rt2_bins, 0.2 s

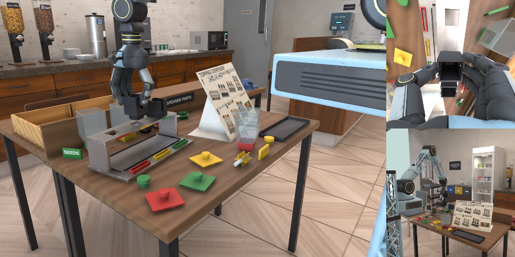R 673 301 201, 2 1 -100, 93 37 2, 47, tips 0 -36 175, 30 35 178, 0 34 178, -30 35 178. Base. Camera -181 686 409, 76 -56 -33, -59 -80 -1

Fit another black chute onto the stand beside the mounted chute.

0 128 127 121 128 126 127 203 128 128 128 128 128 128 128 128 128 128 128 128 128 128 128
